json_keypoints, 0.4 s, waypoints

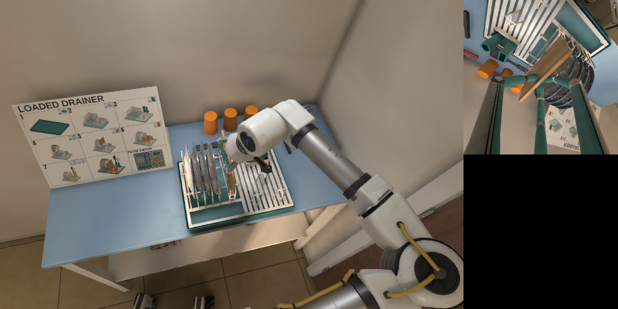R 541 -232 186, 34 23 -91, -40 91 8, 2, tips 0 -13 198, 2 3 198, -4 2 199. Base. Camera 100 -231 899, 54 -2 -84, 4 -100 5
{"arm": {"points": [499.8, -259.6, 295.0, 545.5, -242.1, 184.9, 536.9, -222.4, 186.5], "thumb": [0.0, -12.8, 197.5], "index": [2.4, 3.4, 197.7], "middle": [-4.0, 2.4, 199.0]}, "base": [0.0, 0.0, 0.000]}

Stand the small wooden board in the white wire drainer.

{"arm": {"points": [529.3, -251.3, 264.9, 568.8, -260.5, 146.6, 541.4, -195.9, 153.5], "thumb": [0.0, 17.6, 184.7], "index": [-33.0, -18.9, 174.8], "middle": [34.2, -20.0, 174.3]}, "base": [-0.2, -0.1, 0.000]}
